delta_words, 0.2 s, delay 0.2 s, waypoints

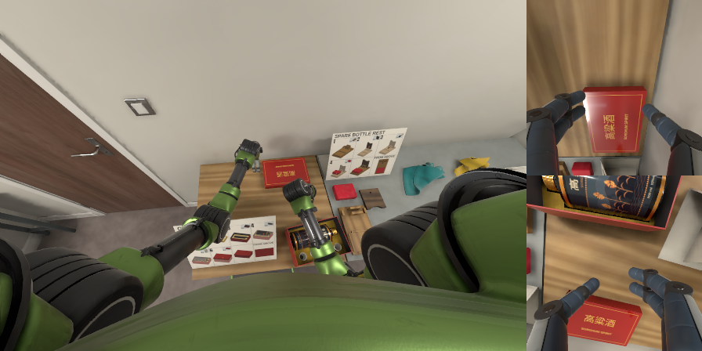R 181 819 290, 0 100 0, -89 0 -46, 40, tips 0 -29 146, 12 28 146, -12 28 146. L -34 835 531, 10 99 1, 1 -1 100, 79, tips 0 49 145, 12 -48 147, -12 -48 147. Base. Camera 1774, 0 88 47, 100 0 0

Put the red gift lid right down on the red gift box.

R down 44 away 1 tipaway 0 close 1t500500500i500500500m500500500 L down 45 away 1 tipaway 0 open 1t500500500i500500500m500499500 B499500500
